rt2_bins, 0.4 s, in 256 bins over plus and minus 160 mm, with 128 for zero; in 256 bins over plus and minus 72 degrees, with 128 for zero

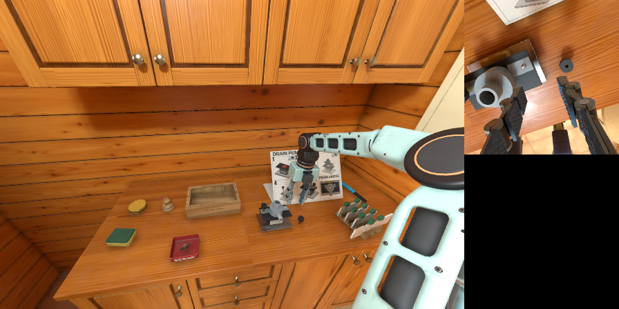R 534 -113 156, 0 0 -100, 9 -100 0, 46. Base. Camera 11 140 662, 88 5 -48, 6 -100 0

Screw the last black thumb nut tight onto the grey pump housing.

0 128 104 110 129 128 208 171 128 128 128
